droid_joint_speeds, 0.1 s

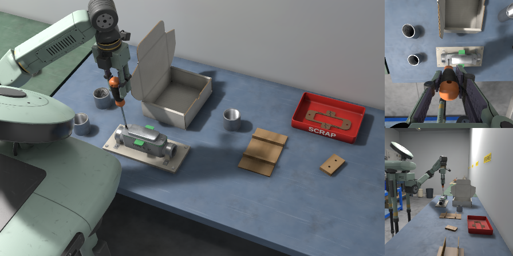R joints -74 113 53 108 53 114 -50, 570 71 240, 1 -1 -100, -1 -100 1, 31. Torso joints 590. Base. Camera -342 -640 1249, 61 32 -72, 43 -90 -5

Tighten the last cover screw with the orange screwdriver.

[0.02, -0.13, -0.01, 0.07, 0.07, 0.04, 2.00, 1.00, 0.029, 0.000, 0.000, 0.00]
